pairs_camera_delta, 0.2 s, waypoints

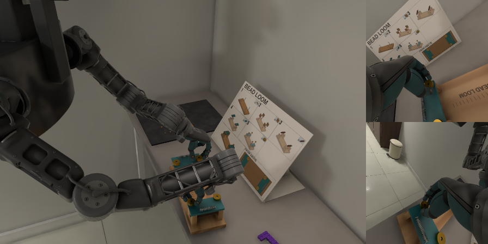R 29 249 999, -1 83 55, -78 -35 52, 21, tips 15 29 125, 24 66 126, 6 63 126, -10 40 66. L 61 130 1176, -1 82 57, -93 20 -31, 21, tips 15 -27 125, 24 -63 126, 6 -63 126, -10 -40 66. Base. Camera 866, 0 -83 -56

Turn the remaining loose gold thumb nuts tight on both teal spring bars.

R: position x=+0 y=+0 z=+0 rotation rx=+0.5 ry=+4.1 rz=+2.8 grip=-16 thumb thumb_x=+0 thumb_y=+10 thumb_z=-3 index index_x=-1 index_y=-4 index_z=-1 middle middle_x=+0 middle_y=-3 middle_z=-2 ring ring_x=+0 ring_y=+0 ring_z=+0 | L: position x=+0 y=+0 z=+0 rotation rx=+0.0 ry=+4.1 rz=+2.8 grip=-16 thumb thumb_x=+1 thumb_y=-14 thumb_z=-4 index index_x=-1 index_y=+9 index_z=-3 middle middle_x=+0 middle_y=+6 middle_z=-3 ring ring_x=+0 ring_y=+0 ring_z=-3
